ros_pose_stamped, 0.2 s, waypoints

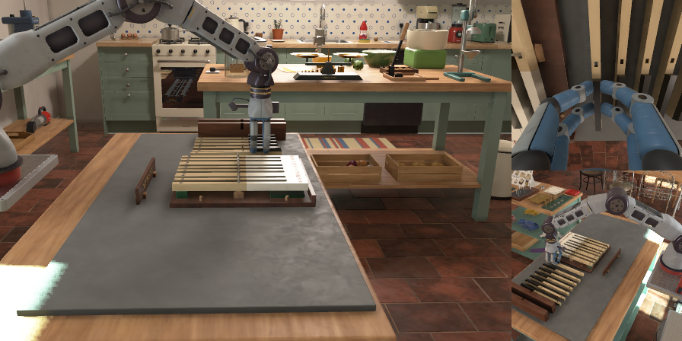R 933 307 880, 0 0 -100, 0 100 0, 5, tips 18 -10 146, 18 11 146, -18 11 146, -18 -10 146. Base. Camera 866 -1159 1286, 4 95 -31, 100 -4 1
pose: {position: {x: 0.9331, y: 0.3073, z: 0.8800}, orientation: {x: 0.002, y: -1.000, z: 0.002, w: 0.002}}
gripper: {position: 0.0049}
thumb: {thumb_x: 0.0183, thumb_y: -0.0100, thumb_z: 0.1462}
index: {index_x: 0.0184, index_y: 0.0109, index_z: 0.1463}
middle: {middle_x: -0.0184, middle_y: 0.0112, middle_z: 0.1459}
ring: {ring_x: -0.0184, ring_y: -0.0097, ring_z: 0.1463}
base: {forward: 0.0000, left: 0.0000, turn_left: 0.000}

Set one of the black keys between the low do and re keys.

pose: {position: {x: 0.9330, y: 0.3073, z: 0.8868}, orientation: {x: 0.002, y: -1.000, z: 0.002, w: 0.003}}
gripper: {position: 0.0000}
thumb: {thumb_x: 0.0183, thumb_y: 0.0055, thumb_z: 0.1387}
index: {index_x: 0.0184, index_y: -0.0122, index_z: 0.1347}
middle: {middle_x: -0.0184, middle_y: -0.0102, middle_z: 0.1355}
ring: {ring_x: -0.0184, ring_y: 0.0123, ring_z: 0.1353}
base: {forward: 0.0000, left: 0.0001, turn_left: 0.000}
